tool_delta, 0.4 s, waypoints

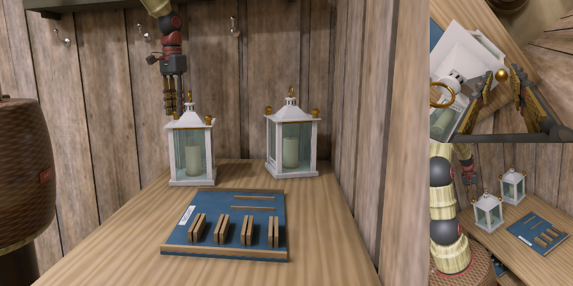R -138 137 1129, 0 100 -1, -67 0 75, 34. Base. Camera 365, -1 22 97, 100 4 0

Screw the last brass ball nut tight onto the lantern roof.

R499500500501500400500 B500500500
